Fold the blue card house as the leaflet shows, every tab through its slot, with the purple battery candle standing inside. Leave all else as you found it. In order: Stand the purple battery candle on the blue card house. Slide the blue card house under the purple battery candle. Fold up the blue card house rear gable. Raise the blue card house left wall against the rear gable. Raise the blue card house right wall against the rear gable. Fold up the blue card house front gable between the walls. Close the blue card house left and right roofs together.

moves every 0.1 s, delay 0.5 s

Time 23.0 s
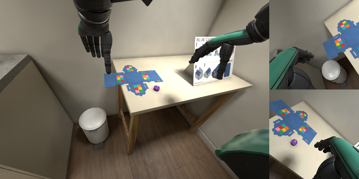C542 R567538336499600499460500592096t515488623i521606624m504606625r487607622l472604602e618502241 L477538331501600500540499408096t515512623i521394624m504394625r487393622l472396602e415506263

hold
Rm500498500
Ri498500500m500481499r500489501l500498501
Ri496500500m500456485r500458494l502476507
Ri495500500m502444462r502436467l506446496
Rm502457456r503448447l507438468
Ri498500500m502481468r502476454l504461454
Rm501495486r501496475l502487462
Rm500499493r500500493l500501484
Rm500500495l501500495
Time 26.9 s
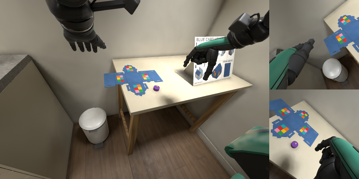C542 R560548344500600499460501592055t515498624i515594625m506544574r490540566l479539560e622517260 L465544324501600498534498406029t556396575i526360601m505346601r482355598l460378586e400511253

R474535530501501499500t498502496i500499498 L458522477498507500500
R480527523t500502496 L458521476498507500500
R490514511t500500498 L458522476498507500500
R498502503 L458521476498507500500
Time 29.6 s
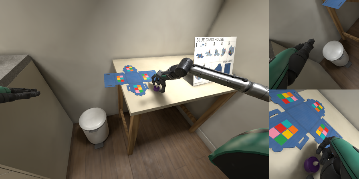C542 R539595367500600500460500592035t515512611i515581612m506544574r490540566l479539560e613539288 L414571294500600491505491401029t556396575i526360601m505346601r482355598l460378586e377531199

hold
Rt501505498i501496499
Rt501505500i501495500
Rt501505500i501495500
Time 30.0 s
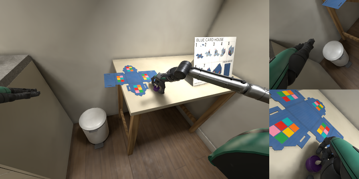C542 R539596367500600501460500592035t515512610i515581611m506544574r490540566l479539560e613539288 L414571295500600491505491400029t556396575i526360601m505346601r482355598l460378586e377531199

Ri500495500
Ri500495500
Rt500497500i500499500
Rt500501499i501497499m500500499r500501499l500500499
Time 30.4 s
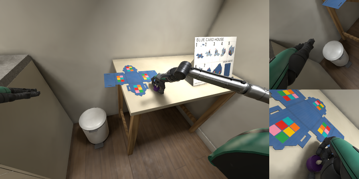C542 R539596367500600500460500592026t516518606i516575608m506544574r490540566l479539560e613539288 L414571294500600491505491401029t556396575i526360601m505346601r482355598l460378586e377531199

Rt500505499i501495498m500500497r500500497l501500497
R500500500t500508498i501494497
R500499500m500500497r500500497
R500493500t501508498i501492498m500500497r500500497l501500497
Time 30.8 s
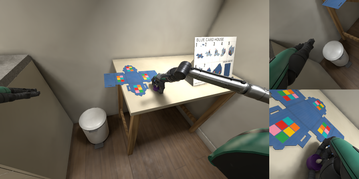C542 R539596367500600500460500592021t517521607i517570608m506544574r490540566l479539560e613539288 L414571294500600491505491401029t556396575i526360601m505346601r482355598l460378586e377531199

R500484500m500500497
R500467500m500500497r500500497
R500455499m500500497r500500497l500500498
R500467499
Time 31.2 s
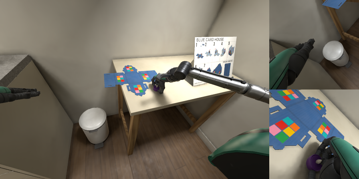C542 R539596367500600500460500592019t516522606i517569607m506544572r490540563l479539557e613539288 L414571294500600491505491401029t556396575i526360601m505346601r482355598l460378586e377531199

Rm500500497r500501497l500501498
R500499500
Rm500500497l500501499
B500500499
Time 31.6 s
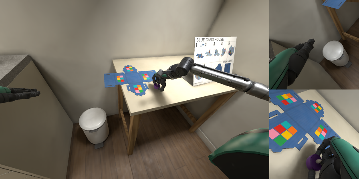C542 R539586367500600500460500592019t517523607i517569608m506544568r490540560l479539555e614537288 L414571294500600491505491401029t556396575i526360601m505346601r482355598l460378586e377531199

Rt500507498m500501498r499501499l500501499 B501499491
B504499477
B506498460
Rr500502499l500501499 B508496446
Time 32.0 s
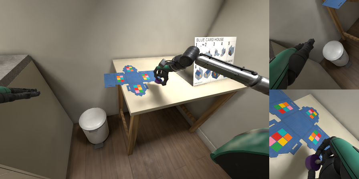C542 R539581367500600500460500592019t517523607i517569608m506544565r490540557l479540552e614537288 L414571294500600491505491401029t556396575i526360601m505346601r482355598l460378586e377531199

B510495437
B511495432
R500500500 B510495431
B509496435
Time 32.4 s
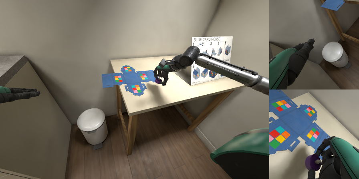C542 R539581367500600501460500592019t517523607i517569608m506545563r490541556l478541551e615537287 L414571295500600491505491400029t556396575i526360601m505346601r482355598l460378586e377531202

B508497444
B507497456
B505498471
B503500486
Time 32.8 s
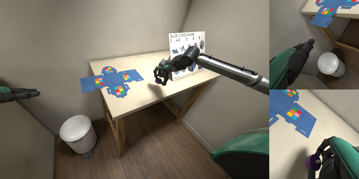C542 R539581367500600500460500592019t517523607i517569608m506545562r490543556l478542551e615537285 L414571294500600491505491401029t556396575i526360601m505346601r482355598l460378586e377531203

B504505487
B509512474
B516520456
B520526445
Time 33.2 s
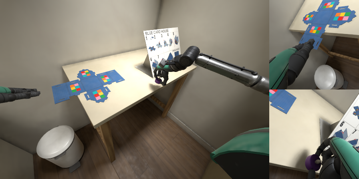C542 R539581367500600500460500592019t517523607i517569608m506545562r490543556l478542551e614537287 L414571294500600491505491401029t556396575i526360601m505346601r482355598l460378586e377531200

B522527441
B520525446
B516519457
B509511474
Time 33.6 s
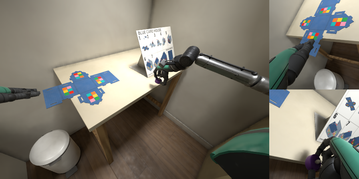C542 R539581367500600501460499592019t517523607i517569608m506545562r490543556l478542551e613537287 L414571295500600492505492400029t556396575i526360601m505346601r482355598l460378586e375531202

hold
hold
hold
hold
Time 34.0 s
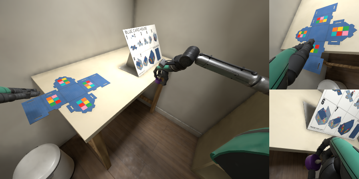C542 R539581367500600500460500592019t517523607i517569608m506545562r490543556l478542551e614537287 L414571294501600491505491401029t556396575i526360601m505346601r482355598l460378586e377531201

hold
hold
hold
hold
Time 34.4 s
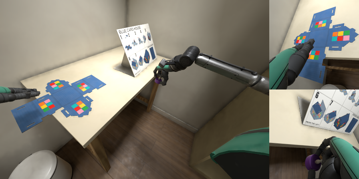C542 R539581367500600500460500592019t517523607i517569608m506545562r490543556l478542551e613537288 L414571294500600491505491401029t556396575i526360601m505346601r482355598l460378586e377531199

L511515509
R497500499500499500500 L521530519
R480500494500496500500 L526537524
R462500488500492500500 L524536523
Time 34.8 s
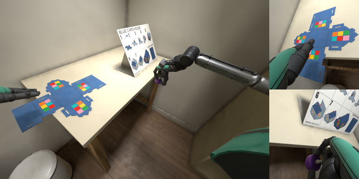C542 R539581367500600500460500592019t517523607i517569608m506545562r490543556l478542551e614537288 L414571294500600491505491401029t556396575i526360601m505346601r482355598l460378586e377531199

R453499484500490500500 L519537520
R452499483500489500500 L512536516
R452499483500489500500 L506529509
R452499484500489501500 L502519503e501504504
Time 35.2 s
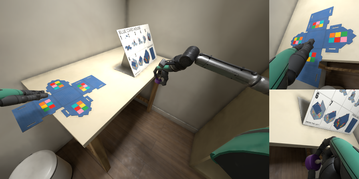C542 R538581366500600500459500591019t517523607i517569608m506545562r490543556l478542551e612538289 L420579300500600491505491401029t556396575i526360601m505346601r482355598l460378586e377534208

R452499484500489501500 L505509499
R452499484500489501500e470513521 L512504496i501497496m500501501
R452500485500489500500 L522504494i501497496m500502502
R453499485500490500500 L530503491
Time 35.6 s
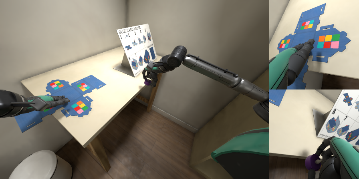C542 R518581359500600501446500584019t517523607i517569608m506545562r490543556l478542551e604547298 L427595307500600490504490401029t556396575i526360601m505346601r482355598l460378586e379539218

R453499484500490501500 L535502489498500500500i502498496m501503503
R453499484500489501500 L536502489i502498496m502503503
R452499484500489501500 L535503489i502498495m503503503
R452499485500489501500 L535503489i500499499m503502501e509500524
